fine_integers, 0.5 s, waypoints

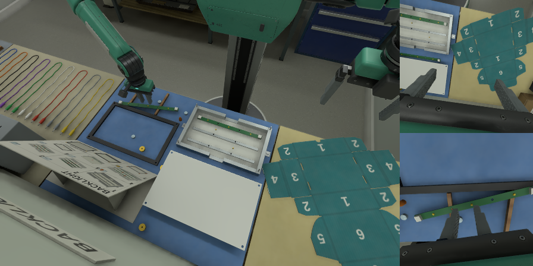R 357 -334 834, 0 1 -100, 13 -99 -1, 28. L 424 331 1186, 0 0 -100, 0 100 0, 110. Base. Camera 793 131 1549, -44 -21 -87, -38 93 -3
35747,-33370,83390,-31261,-2031,32,2777,42379,33139,118629,-3,-31397,27,11000,0,0,0

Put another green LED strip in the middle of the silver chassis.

37817,-46510,82007,-31194,-3335,-26,2776,42401,33114,118635,-1,-31406,17,11000,9,7,0
